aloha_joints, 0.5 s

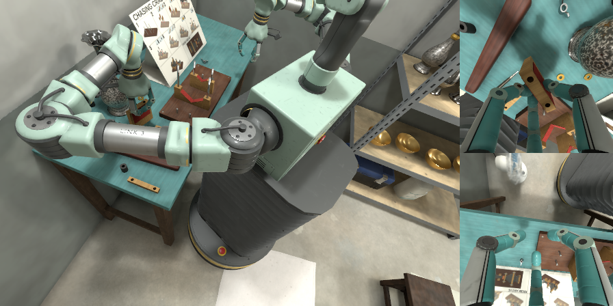R joints 93 63 -81 123 -126 122 106, 404 -304 956, 2 -1 -100, -5 100 -1, 41, tips 0 -29 146, 25 15 146, -25 14 146. L joints 87 49 -82 117 -130 118 37, 441 230 914, 1 0 -100, 99 16 1, 14, tips 0 20 146, 7 -11 141, -5 -11 142. Torso joints 309. Base. Camera -83 478 1522, 27 -50 -83, -71 -68 18
[1.511, 0.857, -1.424, 2.040, -2.268, 2.061, 0.648, 0.10, 0.000, 0.020, 0.146, 0.007, -0.011, 0.141, -0.005, -0.011, 0.142, 1.621, 1.094, -1.418, 2.144, -2.201, 2.123, 1.851, 0.29, 0.000, -0.029, 0.146, 0.025, 0.015, 0.146, -0.025, 0.014, 0.146, 0.309, 0.000, 0.000, 0.000]

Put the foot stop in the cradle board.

[1.594, 0.667, -1.445, 2.157, -2.177, 2.011, 0.173, 0.00, 0.000, -0.004, 0.133, -0.007, 0.004, 0.130, 0.009, 0.005, 0.129, 1.619, 1.094, -1.418, 2.145, -2.201, 2.121, 1.852, 0.29, 0.000, -0.028, 0.147, 0.025, 0.014, 0.146, -0.025, 0.015, 0.146, 0.309, 0.000, 0.000, 0.000]
